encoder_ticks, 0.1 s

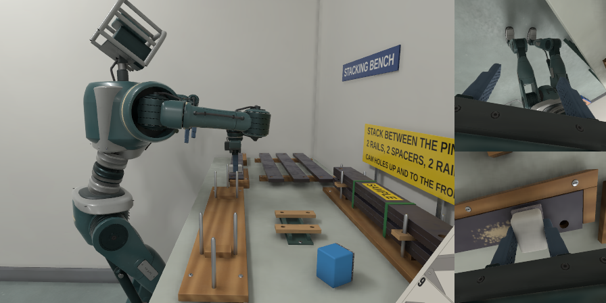R joints 82 28 -87 98 -97 90 108, 452 -84 60, 1 0 -100, -61 -79 0, 39. L joints 115 57 -120 90 -50 89 -161, 430 283 154, -30 -34 -89, -6 -93 37, 86. Torso joints 392. Base. Camera -279 -1074 335, 56 81 -16, 82 -57 -1
2984,2370,1055,3168,942,3072,3271,39,3357,2692,688,3068,1475,3057,220,86,392,0,0,2048

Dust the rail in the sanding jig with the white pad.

2985,2296,1052,3073,939,3070,3250,29,3356,2691,688,3065,1476,3058,219,86,391,0,0,2048
